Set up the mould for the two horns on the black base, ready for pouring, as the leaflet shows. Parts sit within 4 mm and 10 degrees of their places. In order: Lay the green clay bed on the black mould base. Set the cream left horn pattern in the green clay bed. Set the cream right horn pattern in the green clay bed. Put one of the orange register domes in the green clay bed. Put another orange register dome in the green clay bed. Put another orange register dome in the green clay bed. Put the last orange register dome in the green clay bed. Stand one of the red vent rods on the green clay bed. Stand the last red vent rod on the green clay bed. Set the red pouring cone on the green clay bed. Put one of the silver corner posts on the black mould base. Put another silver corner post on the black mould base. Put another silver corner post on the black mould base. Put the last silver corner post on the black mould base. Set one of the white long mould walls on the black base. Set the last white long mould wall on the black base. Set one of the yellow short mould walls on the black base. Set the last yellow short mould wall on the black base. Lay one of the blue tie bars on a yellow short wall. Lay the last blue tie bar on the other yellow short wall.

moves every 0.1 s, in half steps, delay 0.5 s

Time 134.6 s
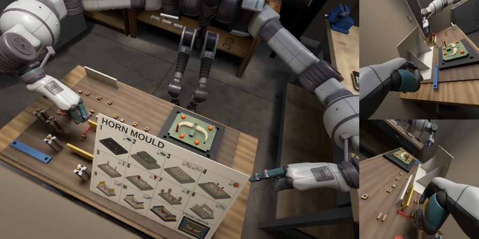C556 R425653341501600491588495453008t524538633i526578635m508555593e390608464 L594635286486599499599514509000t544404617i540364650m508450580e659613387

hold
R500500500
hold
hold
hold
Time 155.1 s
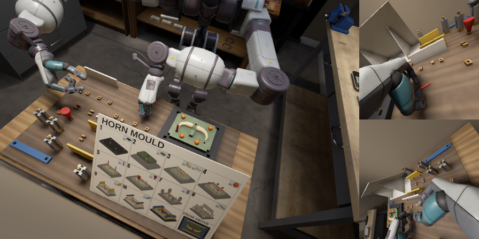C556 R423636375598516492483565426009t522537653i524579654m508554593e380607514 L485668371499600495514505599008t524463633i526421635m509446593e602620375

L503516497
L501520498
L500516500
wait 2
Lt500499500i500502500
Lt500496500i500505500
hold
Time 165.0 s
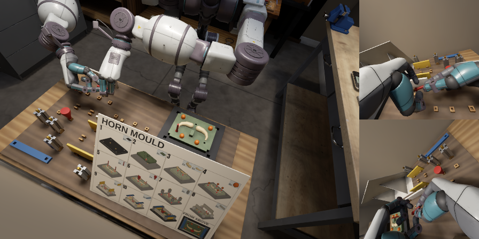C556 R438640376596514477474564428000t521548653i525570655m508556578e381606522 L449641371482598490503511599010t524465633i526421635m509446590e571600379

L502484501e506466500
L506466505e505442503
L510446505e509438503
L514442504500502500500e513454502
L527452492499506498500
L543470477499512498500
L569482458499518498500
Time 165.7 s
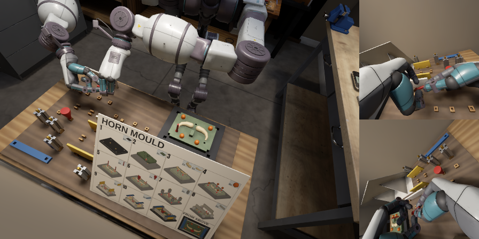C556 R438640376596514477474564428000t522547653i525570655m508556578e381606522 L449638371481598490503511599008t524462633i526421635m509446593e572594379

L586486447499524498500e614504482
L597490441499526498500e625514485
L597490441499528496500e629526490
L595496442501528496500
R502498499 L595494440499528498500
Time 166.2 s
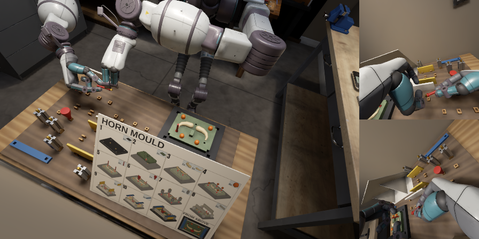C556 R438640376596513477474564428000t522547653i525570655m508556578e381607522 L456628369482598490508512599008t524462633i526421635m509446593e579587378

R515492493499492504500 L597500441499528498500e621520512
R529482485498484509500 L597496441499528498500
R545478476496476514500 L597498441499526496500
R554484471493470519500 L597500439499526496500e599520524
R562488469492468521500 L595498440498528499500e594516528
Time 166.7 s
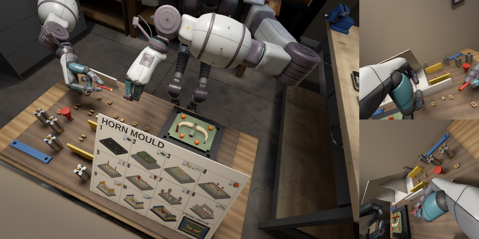C556 R438640376596514477473564428000t522547653i525570655m508556578e381607522 L480626354483598494532512594008t524462633i526421635m509446593e609591375

R564490470492468521500e504494417 L595498442498528499500e588516530
R564490470492468521500 L598502443498526499500e580522530
R564488468492468521500 L597500441498526499500e569518529
R564494470490468522500 L597500439498526499500e561520528
R564494470490468522500 L595500442498528499500e552518526
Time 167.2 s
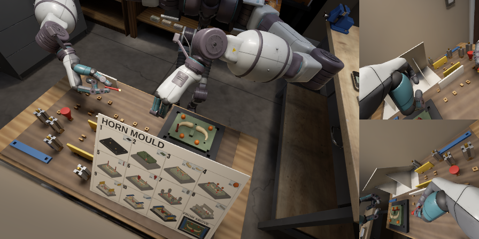C556 R450636371597526497482557420000t522547653i525570655m508556578e380608508 L507625337484599496557512581008t524462633i526421635m509446593e643597380

R567492471487470521500 L596504444498528499500e545520524
R569492471487470521500 L596502444497528497500e538518522
R569496473485470521500 L598506443497528497500e525520513
R569494471485470521500 L595502442498526499500e517518509
R569496471485470521500 L595506442498526499500e510516505
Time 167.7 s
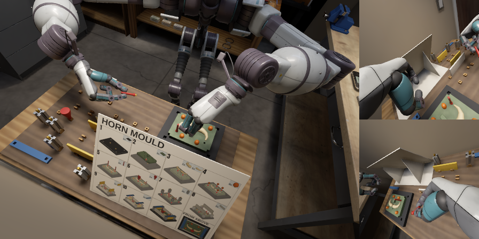C556 R465635365587544521496549413000t522547653i525570655m508556578e383606486 L532625323485599498575513565008t524462633i526421635m509446593e660602387

R571494472484472522500 L595506442498528499500e506510505
R572494474483472520500 L595508442496528499500
R572496474481472520500 L596510444495526497500
R571498472481472520500 L594516444497526497500
R572496474481472518500 L592518445497526497500
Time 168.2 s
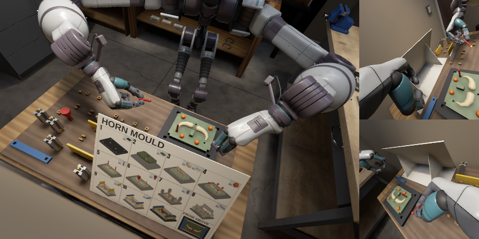C556 R482634357569563536512539409000t522547653i525570655m508556578e390603464 L557625308486599499588513545008t524462633i526421635m509446593e667607391

R572496474479472519500 L587524449498524499500e472498483
R574496475478472517500e545480441 L574528455498522499500
R574496475476474518500e547478442 L551530470497516497500
R574498475476474518500e550480443 L528528483
R574498475476474516500e549482448 L510516493499504496500
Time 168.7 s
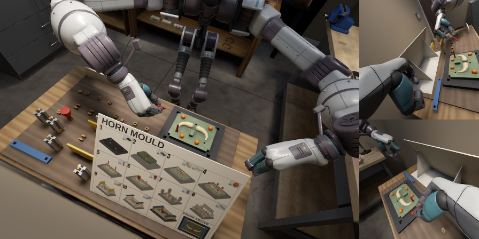C556 R499634351547579539530528409000t522547653i525570655m508556578e400599446 L582628293486599499597514521008t524462633i526421635m509446593e664610390

R575498477475474514500e548484452 L503506497
R575502477473476514500 L500500500
R575506477471476515500
R577512477471476513500
R577518477472476511500e543496464
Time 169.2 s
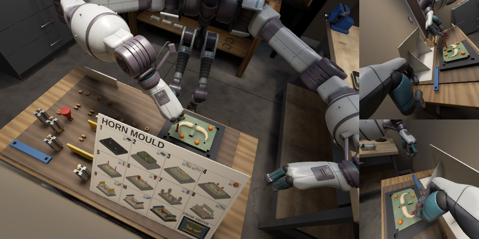C556 R517634343524592530549516414000t522547653i525570655m508556578e412594430 L594635286486599499599514509008t524462633i526421635m509446593e659611387

R571528479474478510500
R561536481475480508500
R542538487480488504500
R521538494488494502500
R508524498
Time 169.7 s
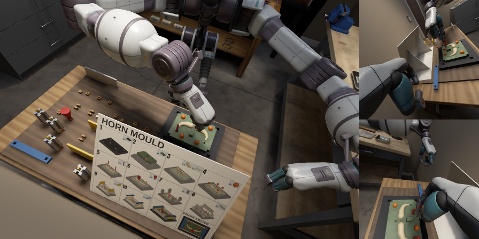C556 R536636336508599511566503425000t522547653i525570655m508556578e425592419 L594635286486599499599514509008t524462633i526421635m509446593e659610387

hold
hold
L500500500
hold
hold
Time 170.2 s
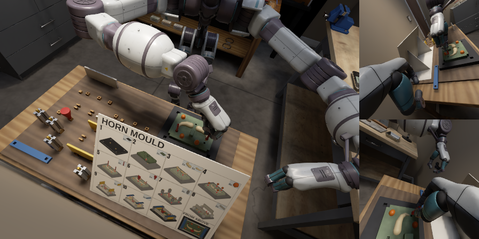C556 R545645332503600497573496432000t522547653i525570655m508556578e430596414 L593635286487599499599514509008t524462633i526421635m509446593e659611387

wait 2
R500500500500498500500
R497500497501494498500
R491502492501488496500
R489504491501486496500e493514504
R492506494501490498500e495506504
R498508499
R501512502
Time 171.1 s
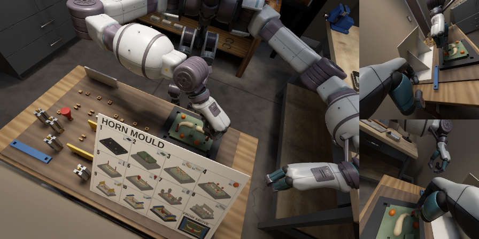C556 R545645332503600497573496432000t522547653i525570655m508556578e430596414 L593635286487599499599514509008t524462633i526421635m509446593e659611387

R500512500
R499512498
R500512500
R501512502
R500512500
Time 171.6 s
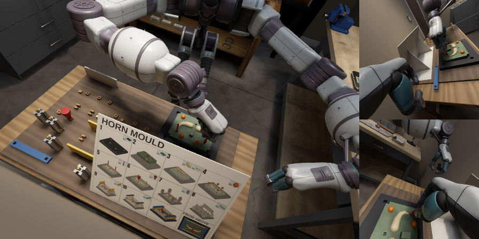C556 R544646331506600498578495438000t522547653i525570655m508556578e429599415 L593635286487599499599514509008t524462633i526421635m509446593e659610387

hold
hold
hold
hold
hold
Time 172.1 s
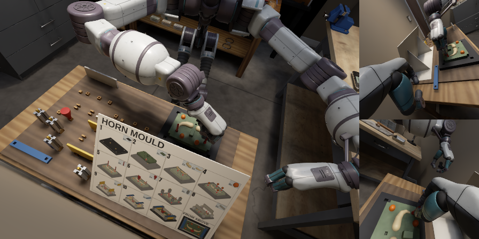C556 R544649331506600498578495438000t522547653i525570655m508556578e429601415 L593635286487599499599514509008t524462633i526421635m509446593e659610387

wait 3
Rt502507498i501492498
Rt500502500i500498500
Rt500499500i500501500
hold
Rt500499499i500501499
Rt500499500
Rt500496500i499504500
Rt500493500i499506500m500499505
Rt500494500i499505500
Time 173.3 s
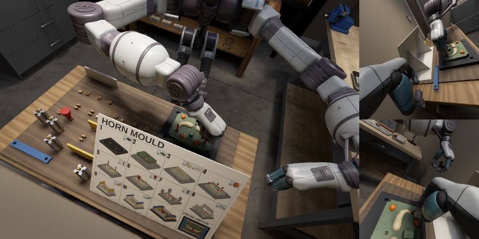C556 R544650331506600498578495438000t522546653i525572655m508556578e429601415 L593635286487599499599514509008t524462633i526421635m509446593e659610387

Rt500497500i500502500m500499510
R500492500
R500474500m500501505
R494458502t500498500i499502500m500500503
R478460504t500494500i499506500m500500503
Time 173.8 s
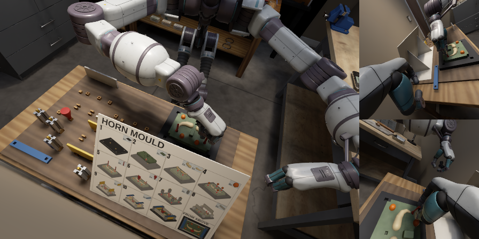C556 R544650331506600498578495438005t522540653i524577655m508555582e429601415 L593635286487599499599514509008t524462633i526421635m509446593e659610387

R452472508500502500500t500491500i499509500m500500503e470488524
R418484512t500489500i499511500m500500503e446492543
R394490517500502500500t500490500i499510500e433502556
R385494520500502500500m500500501e429508563
R385496520501504502500t500496500e432508566
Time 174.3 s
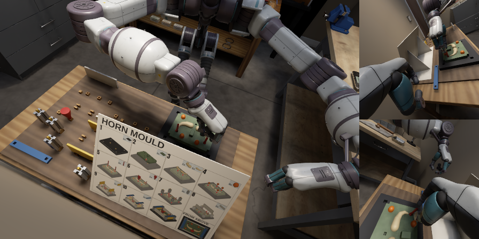C556 R542643331505600498578495438009t522538653i523579655m509554590e428598416 L594635286486599499599514509008t524462633i526421635m509446593e659610387

R384494518e439502567
R384496518502504501500e444506565
R384498518e447508566
R383502521501502502500e449510568
R382500519501502502500e455506566
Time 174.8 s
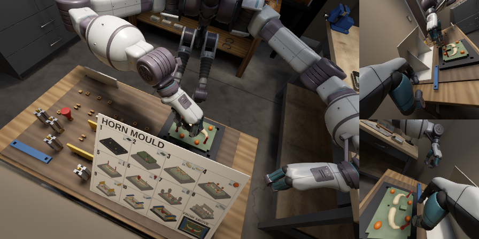C556 R520641335505600498577494437027t521525653i522592655m509554593e416598426 L593635286487599499599514509008t524462633i526421635m509446593e659611387

R385500520501504502500e459506565
R384498518501504502500e463506564
R385502520e467508562
R384500518501504502500e471504557
R385502520e473506556
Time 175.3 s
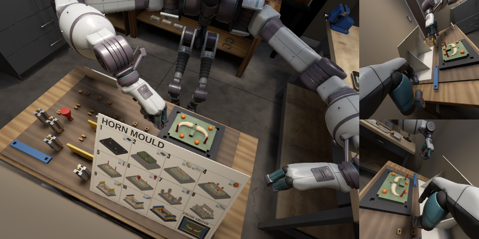C556 R490640341504600498576495435028t521524653i522592655m509554593e401600444 L593635286486599499599514509008t524462633i526421635m509446593e659610387

R383506521502504501500e476508553
R384502518e479504554
R385506520501504502500e483502547
R385510520e484504544
R384512518501504502500e487506539
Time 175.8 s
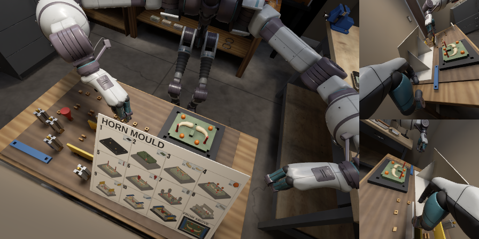C556 R460640346503600497573496432028t521524653i522592655m509554593e391602462 L593635286486599499599514509008t524462633i526421635m509446593e659610387

R388518517e490508535
R396520517501502502500e492504528
R411530517501502504500
R440530510
R468528504501502502500
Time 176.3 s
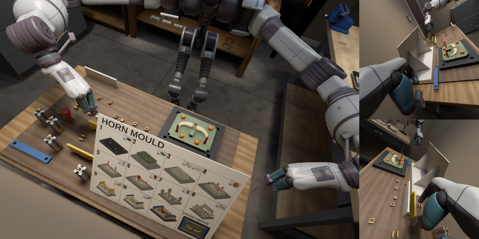C556 R427642353503600498571496430028t521524653i522592655m509554593e385604478 L594635286487599499599514509008t524462633i526421635m509446593e659611387

R486516502
R496506501
hold
hold
hold
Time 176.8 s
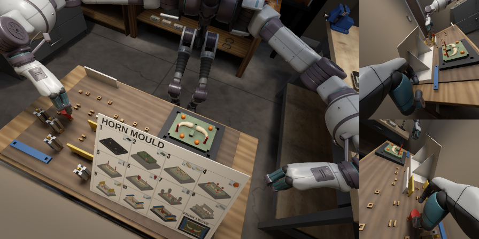C556 R408649356502600498570497429028t521524653i522592655m509554593e384606483 L593635286487599499599514509008t524462633i526421635m509446593e659610387

R500516500
R499530498
R499534498
R499522498
R500512500
hold
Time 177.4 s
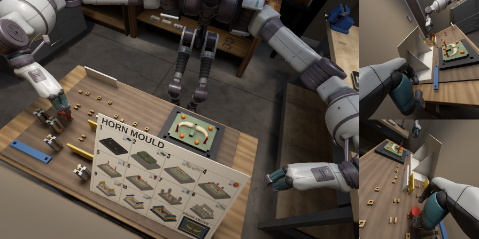C556 R408650356502600498570498429028t521524653i522592655m509554593e384607483 L593635286486599499599514509008t524462633i526421635m509446593e659610387

hold
Rt500503500i500497500
Rt500506500i500494500
Ri500494500
Rt500505500i500494500
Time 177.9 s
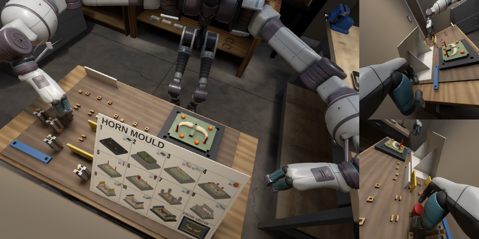C556 R407656356502600498570498429028t521524653i522592655m509554593e384608483 L593635286487599499599514509008t524462633i526421635m509446593e659610387

Rt500504500i501494500
Ri501494500
Rt500504500i501494500
Rt500502499i500497499
Rt501506499i501493498m500500497
Rt501511498i502489497m500499496
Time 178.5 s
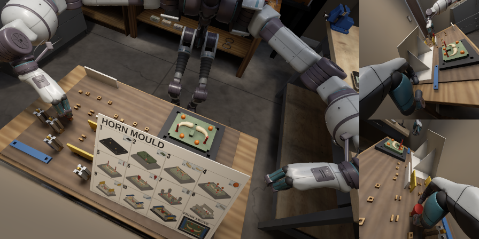C556 R407656356502600498570498429019t522531653i522585655m509554593e384608483 L593635286487599499599514509008t524462633i526421635m509446593e659610387

R500498500t501512497i502489497
R500488500t501513497i502488497m500500496
R502472499i501488497m500500496
R515452500m500500496
R534436500m500500496e501480498
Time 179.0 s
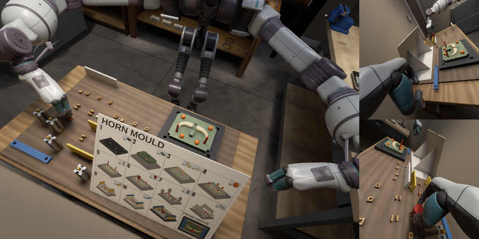C556 R407656356502600498570498429016t522532653i523581655m509555592e384608483 L593635286487599499599514509008t524462633i526421635m509446593e659610387

R565436499e502476493
R589444498m500500496e504478486
R604462500
R608470497m500500496
R610480498
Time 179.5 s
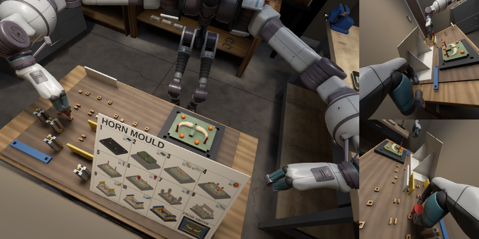C556 R409649356502600498570498429014t521533653i523581655m509554586e384607483 L593635286487599499599514509008t524462633i526421635m509446593e659610387

R613484499e508490472
R615488499499498498500m500502499e510488470
R615492499e512490465
R613494499e515492460
R613498499e518490455
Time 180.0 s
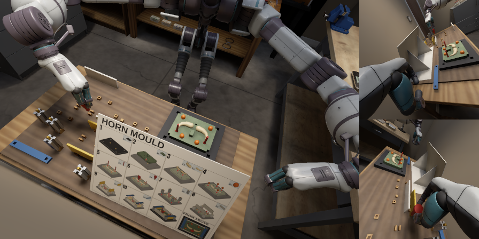C556 R436637355501600498570498429014t521533653i523581655m509554580e385603478 L593635286487599499599514509008t524462633i526421635m509446593e659610387

R613500499
R614500497
R614500497e527492444
R613500499e532484440
R613500501e534488440
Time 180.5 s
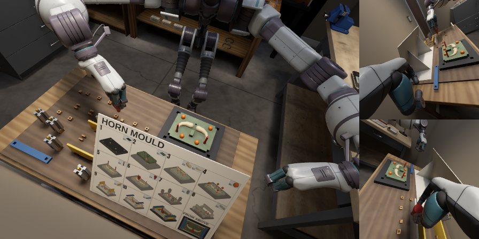C556 R465635354501600498570498429015t521533653i523581655m509556579e389600467 L593635286487599499599514509008t524462633i526421635m509446593e659610387

R613500499e539488436
R615502499e543486435
R613504499e547490434
R613510499e553490432
R610516498e555492433
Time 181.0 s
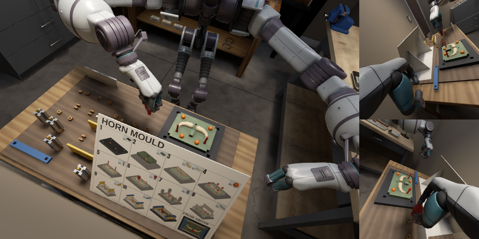C556 R494635354501600498570498429015t521533653i523581655m509556579e396597452 L593635286487599499599513509008t524462633i526421635m509446593e659610387

R602522498e556498437
R586534501e547510448
R558534499499500498500e533512465
R530534501e516516483
R511520501e505510494
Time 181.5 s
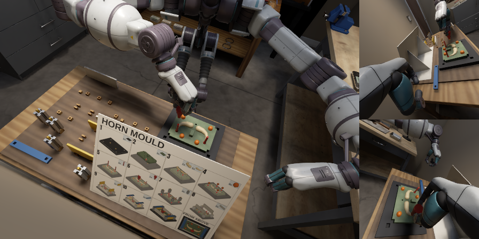C556 R523637353501600498570498429015t521533653i523581655m509556579e409594434 L593635286487599499599514509008t524462633i526421635m509446593e659610387

hold
hold
hold
hold
hold
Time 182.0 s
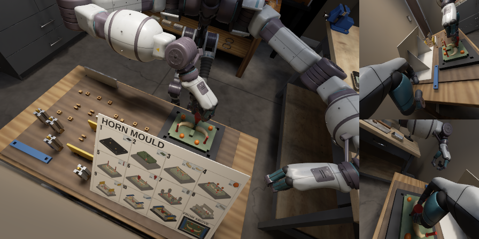C556 R537645353502600498570498429015t521533653i523581655m509556579e417596426 L593635286487599499599514509008t524462633i526421635m509446593e659610387

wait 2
R502502499502500501500
R502506501
R502508499
R500510500
R500510500
R501512502
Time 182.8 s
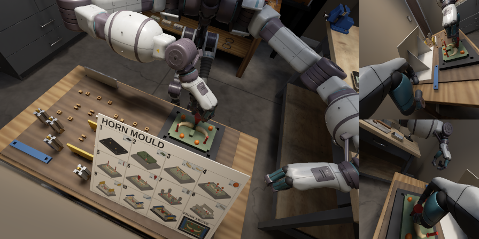C556 R537645353502600498570497429015t521533653i523581655m509556579e417596426 L593635286487599499599514509008t524462633i526421635m509446593e659610387

R500512500
R500508500
hold
R500502500t503512497
hold
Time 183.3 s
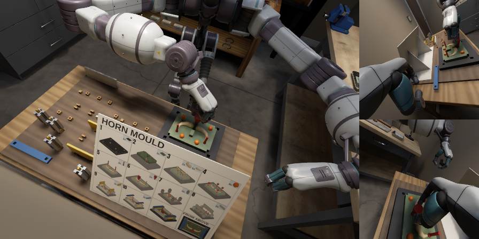C556 R537647353501600499570499429015t521533653i523581655m509556579e417597425 L593635286487599499599514509008t524462633i526421635m509446593e659610387

hold
hold
Rt501506499i501494499
Rt499500500i500499500
Rt500499500i500501500
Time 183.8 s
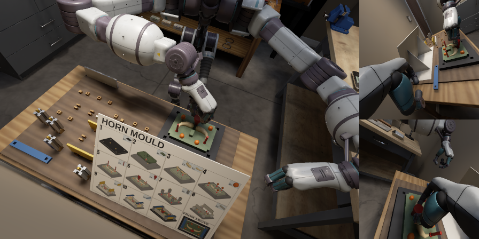C556 R537648353501600499570499429015t522533653i523581655m509556579e417598425 L593635286487599499599514509008t524462633i526421635m509446593e659610387

hold
Rt500499500i500501500
Rt500499500i500501500
Rt500495500i499505500m500500501
Rt500494500i499507499m500499506
Rt500496500i499505500m500500507
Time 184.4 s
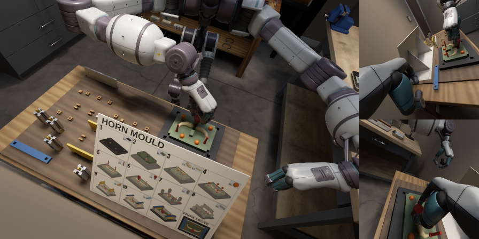C556 R537648353501600499570499429018t522531653i523583655m509556579e417598425 L593635286487599499599514509008t524462633i526421635m509446593e659610387

Rt500499500m500500507
R494486500t500502500i500499500m500500507
R485462498500504500500m500498505
R461446495500510500500m500499505e482468522
R429448494500518500500
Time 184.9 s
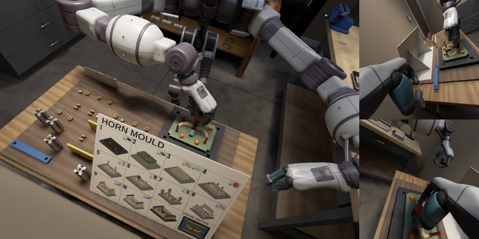C556 R537648353501600499570499429025t522526653i522588655m509555582e417598425 L593635286487599499599514509008t524462633i526421635m509446593e659610387

R402460492500526500500m500500502
R386482491500530500500e443498565
R383494487500530500500e445500567
R384498489500530500500e449498568
R386498489498530501500e453502566
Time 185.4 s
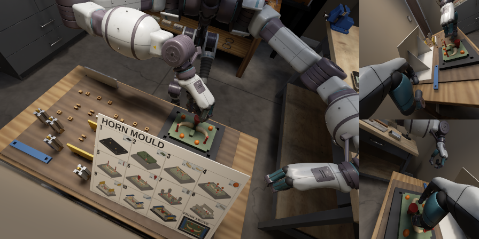C556 R529639352501600499565498424023t522528653i522589655m509554592e413593430 L594635286486599499599514509008t524462633i526421635m509446593e659610387

R384498489498530501500e460502562
R384502491500530500500e464510559
R384500489500528500500e467504558
R384500489499528502500
R384500489499530502500
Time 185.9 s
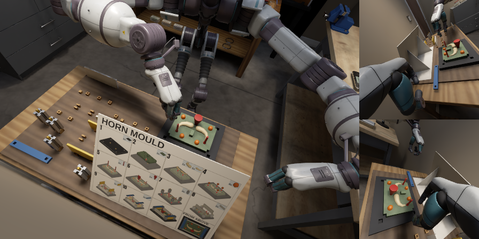C556 R503637350502600498545498411023t522528653i522589655m509554592e402593444 L593635286487599499599514509008t524462633i526421635m509446593e659611387

R386500489498530501500
R386502489498530501500e480502546
R384502489501530502500
R384500489501530502500
R386502491498530501500
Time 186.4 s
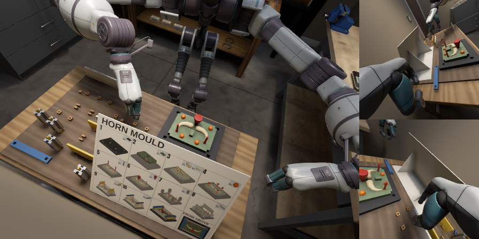C556 R470637347501600497518497402023t522528653i522589655m509554592e391595462 L593635286486599499599514509008t524462633i526421635m509446593e659610387

R386502489498530501500e488504531
R384504489499530502500e491502526
R386506489499530502500e492504523
R390508489499528502500e494502521
R397510491499526502500e496502514
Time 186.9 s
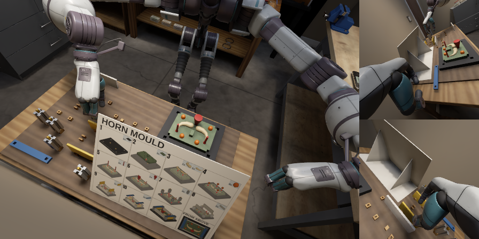C556 R440637345500600496491496400023t522528653i522589655m509554592e387597473 L594635286486599499599514509008t524462633i526421635m509446593e659610387

R417516494498522501500e497506509
R442520495498516501500e499506502
R469514495499510502500
R489506497
R498502501501500502500
